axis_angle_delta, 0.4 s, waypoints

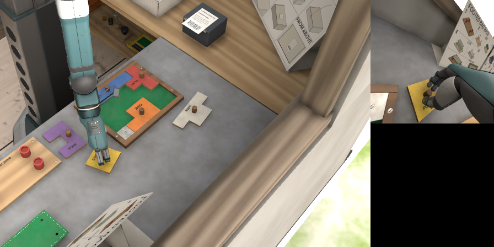R 549 -225 33, 1 6 -100, 85 -52 -2, 24, tips 15 27 125, 24 66 125, 7 66 125. Base. Camera 1255 -688 1311, -39 45 -80, 69 72 7

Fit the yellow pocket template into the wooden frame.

position: 0.0 0.0 -0.2; rotation: 0.85 0.10 -0.52 0.5; gripper: 1.1; thumb: 0.1 0.8 -0.1; index: 0.0 -0.4 0.0; middle: 0.0 -0.4 0.0
base: 0.0 0.0 0.0
